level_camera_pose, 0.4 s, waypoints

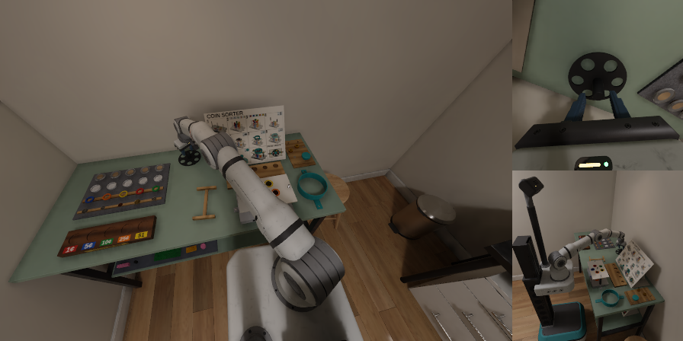R -396 688 713, -26 94 21, -62 0 -78, 44. Base. Camera 748, 0 77 64, 100 0 0
R401672428474594521438500422044 B500500500

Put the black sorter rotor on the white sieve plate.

R401678428473594521438500422044
